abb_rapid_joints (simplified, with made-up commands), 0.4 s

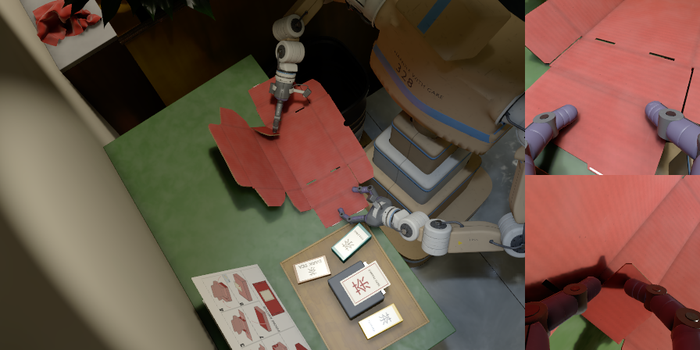R joints -20 44 11 125 -45 -24 40, 376 -313 898, 69 37 -62, 42 49 76, 20, tips 0 -18 146, 0 18 147. L joints 33 31 -55 96 -41 -6 128, 379 13 875, 20 -84 -51, -97 -23 0, 60, tips 0 37 146, 0 -39 147. Torso joints 539. Base. Camera 737 372 2549, -13 -34 -93, -73 66 -14
T_ROB_R: MoveAbsJ [-20.5,44.4,10.9,124.9,-45.5,-24.4,40.3], v10, fine, tool0;
T_ROB_R: g_MoveTo 19.6;
T_ROB_R: Set_thumb [0.0,-18.2,146.1];
T_ROB_R: Set_index [0.0,18.0,146.8];
T_ROB_L: MoveAbsJ [33.3,31.1,-55.0,95.8,-41.3,-5.6,128.2], v10, fine, tool0;
T_ROB_L: g_MoveTo 59.5;
T_ROB_L: Set_thumb [0.0,37.1,146.1];
T_ROB_L: Set_index [0.0,-39.0,146.6];
Set_torso [538.7];
Set_base [0.0,0.0,0.0];

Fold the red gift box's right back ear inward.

T_ROB_R: MoveAbsJ [-23.5,44.7,15.3,126.8,-48.6,-21.5,64.1], v50, fine, tool0;
T_ROB_R: g_MoveTo 19.8;
T_ROB_R: Set_thumb [0.0,-18.1,146.1];
T_ROB_R: Set_index [0.0,17.8,146.9];
T_ROB_L: MoveAbsJ [33.4,30.5,-55.8,94.4,-41.7,-6.2,127.4], v30, fine, tool0;
T_ROB_L: g_MoveTo 59.8;
T_ROB_L: Set_thumb [0.0,36.0,146.1];
T_ROB_L: Set_index [0.0,-40.0,147.6];
